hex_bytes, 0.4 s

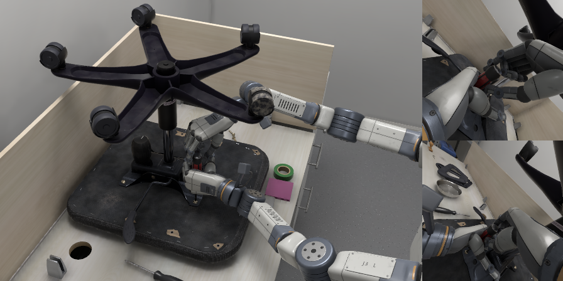R -8 820 925, -28 95 -15, -83 -32 -46, 12, tips 17 30 124, 14 69 126, 6 44 78, -10 41 72, -22 40 64. L -26 854 982, -28 -1 96, 96 1 28, 27, tips 15 6 124, 20 -37 70, 6 -36 70, -9 -32 71, -19 -33 66. Camera 1033, 2 63 78, 100 -3 0

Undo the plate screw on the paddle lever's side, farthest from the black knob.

800800800800800800FFF7BB8317F682D7D57F07F580780E80080480C800800800800800800800800800B69800800800800800800800800800800800800800800800
